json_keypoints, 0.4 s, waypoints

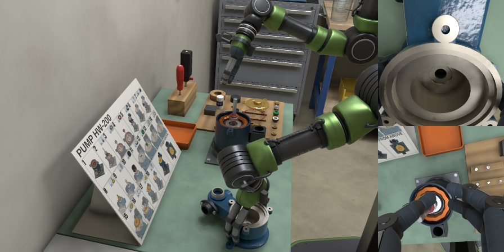R 523 -229 243, 31 -1 -95, -40 -91 -12, 14, tips 0 -15 145, 12 16 146, -12 16 146. L 528 195 22, 0 0 -100, -79 -61 0, 99, tips 0 59 146, 12 -57 147, -12 -57 147. Base. Camera 756 869 740, -9 -85 -52, -100 9 2
{"right": {"points": [485.9, -228.3, 357.4, 529.6, -214.1, 245.3, 516.1, -244.6, 241.2], "thumb": [0.0, -15.0, 145.3], "index": [11.5, 15.7, 146.5], "middle": [-11.5, 15.6, 146.5]}, "left": {"points": [528.1, 194.9, 142.4, 481.5, 158.7, 22.3, 575.5, 231.0, 22.6], "thumb": [0.0, 58.5, 145.9], "index": [11.5, -57.2, 146.8], "middle": [-11.5, -57.2, 146.9]}, "base": [0.0, 0.0, 0.000]}

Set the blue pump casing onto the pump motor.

{"right": {"points": [485.8, -228.1, 357.6, 529.9, -214.1, 245.6, 516.2, -244.8, 241.5], "thumb": [0.0, -16.8, 145.4], "index": [11.5, 15.4, 146.0], "middle": [-11.5, 15.2, 146.0]}, "left": {"points": [528.6, 195.0, 142.4, 484.9, 160.9, 22.3, 573.3, 228.9, 22.6], "thumb": [0.0, 58.7, 145.8], "index": [11.5, -47.5, 146.8], "middle": [-11.5, -53.0, 146.7]}, "base": [0.2, 0.0, 0.000]}
